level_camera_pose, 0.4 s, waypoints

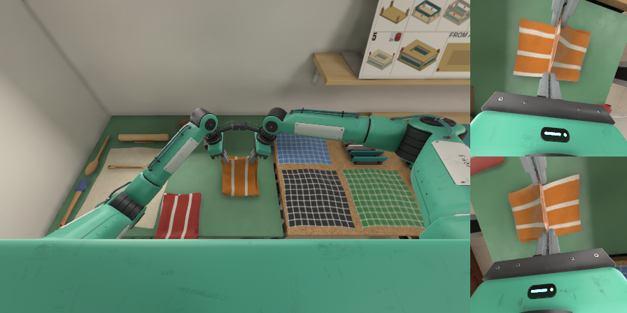R 69 620 417, -31 95 -9, 0 10 100, 3. L -40 622 418, 31 95 -10, 0 -11 -99, 3. Base. Head 0 55. Camera 1506, 0 82 57, 100 0 0
R517655354469595491500510600003 L490655354531595490500489401003 B500500500 E500500

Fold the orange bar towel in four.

R517663363469590469500533595004 L490663364531590468500467406003
